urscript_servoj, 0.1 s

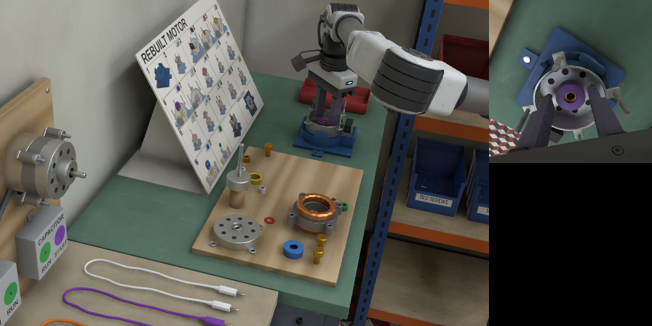R joints -41 106 89 118 75 83 62, 639 -143 60, 0 0 -100, 65 -76 0, 41. Torso joints 586. Camera 635 1193 737, 11 -84 -53, -98 -18 8
servoj([-0.7092, 1.8534, 1.5543, 2.0671, 1.3162, 1.4540, 1.0843])
rq_move(160)
set_torso([0.586])

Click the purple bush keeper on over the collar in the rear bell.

servoj([-0.7097, 1.8552, 1.5508, 2.0659, 1.3129, 1.4562, 1.0852])
rq_move(213)
